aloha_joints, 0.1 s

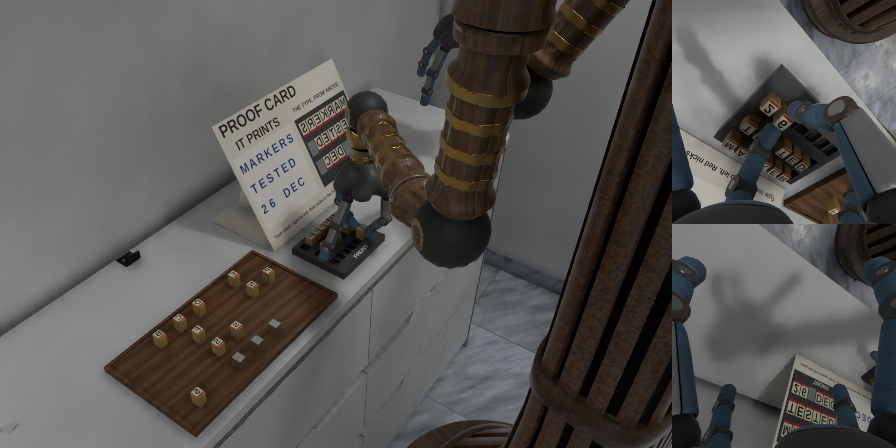R joints -51 27 83 106 -29 -108 -130, 569 -351 1121, 0 0 -100, 0 100 0, 195, tips 0 -110 179, 109 0 179, 0 109 179, -109 0 179. L joints -60 -3 32 94 1 -91 40, 476 47 946, 0 0 -100, -98 -21 0, 17, tips 0 18 179, 137 0 165, 0 -18 179, -140 0 163. Torso joints 733. Camera -300 833 1826, 58 -53 -62, -67 -74 1
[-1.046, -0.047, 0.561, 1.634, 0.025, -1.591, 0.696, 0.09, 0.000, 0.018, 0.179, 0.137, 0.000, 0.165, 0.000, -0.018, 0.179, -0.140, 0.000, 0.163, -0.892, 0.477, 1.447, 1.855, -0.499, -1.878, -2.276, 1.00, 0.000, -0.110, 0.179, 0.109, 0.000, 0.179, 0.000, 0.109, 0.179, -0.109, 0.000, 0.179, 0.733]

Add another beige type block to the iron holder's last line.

[-1.045, -0.048, 0.559, 1.625, 0.025, -1.581, 0.697, 0.01, 0.000, 0.015, 0.178, 0.137, 0.000, 0.165, 0.000, -0.015, 0.177, -0.141, 0.000, 0.162, -0.892, 0.477, 1.447, 1.855, -0.499, -1.878, -2.276, 1.00, 0.000, -0.110, 0.179, 0.109, 0.000, 0.179, 0.000, 0.109, 0.179, -0.109, 0.000, 0.179, 0.733]
